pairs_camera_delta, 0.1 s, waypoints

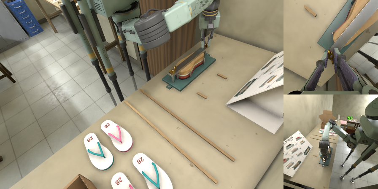R 329 -264 852, 17 63 75, -97 -3 25, 15. Base. Camera 632, -17 -63 -76

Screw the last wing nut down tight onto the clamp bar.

position x=+0 y=-1 z=+0 rotation rx=+2.8 ry=+10.8 rz=+12.8 grip=-7 | base forward=+1 left=+0 turn_left=+0.0
